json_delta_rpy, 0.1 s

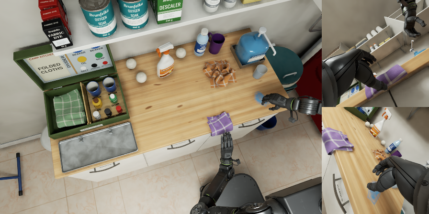R 511 -135 999, 11 8 -99, 84 53 14, 32, tips 13 17 105, 17 61 105, 3 62 105, -11 62 102, -24 63 91. L 439 103 902, 98 -18 -4, -4 0 -100, 70, tips 13 2 104, 18 -80 106, 4 -80 105, -11 -81 102, -23 -80 90. Base. Camera 270 540 2077, 35 -12 -93, -30 -95 1

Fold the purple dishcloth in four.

{"left": {"position": {"x": 4.9, "y": -0.7, "z": -1.1}}}
